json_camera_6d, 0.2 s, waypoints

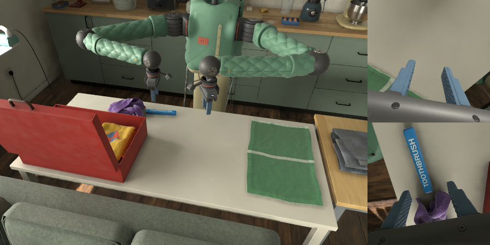R -152 -142 1440, 0 77 64, -13 63 -76, 60. L 103 -64 1225, -1 77 63, -22 -62 75, 45. Base. Camera 1739, 1 -77 -64
{"right": {"position": [-0.152, -0.142, 1.440], "rotation": [0.992, 0.084, -0.094, -0.126, 0.632, -0.765], "gripper": 0.060}, "left": {"position": [0.103, -0.064, 1.225], "rotation": [-0.975, 0.135, -0.178, -0.223, -0.619, 0.753], "gripper": 0.045}, "base": [0.000, 0.000, 0.000]}

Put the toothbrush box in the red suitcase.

{"right": {"position": [-0.137, -0.132, 1.465], "rotation": [0.993, 0.081, -0.089, -0.120, 0.633, -0.765], "gripper": 0.060}, "left": {"position": [0.144, -0.059, 1.220], "rotation": [-0.964, 0.162, -0.209, -0.264, -0.614, 0.744], "gripper": 0.045}, "base": [0.000, 0.000, 0.000]}
